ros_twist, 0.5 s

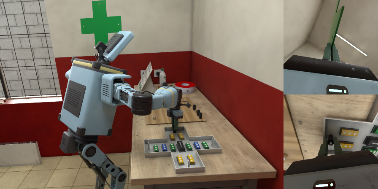R 252 -517 43, 0 -1 -100, -35 -94 1, 19. L 344 343 477, 7 3 100, -87 -49 8, 4. Base. Camera -624 -1240 635, 62 72 -32, 75 -66 -5

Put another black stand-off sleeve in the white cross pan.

right_twist: {linear: {x: 0.000, y: 0.000, z: -0.001}, angular: {x: 0.00, y: 0.00, z: 0.00}}
right_gripper: {position: 0.034}
left_twist: {linear: {x: 0.000, y: 0.000, z: 0.000}, angular: {x: 0.00, y: 0.00, z: 0.00}}
left_gripper: {position: 0.000}
cmd_vel: {linear: {x: 0.000, y: 0.000}, angular: {z: 0.000}}
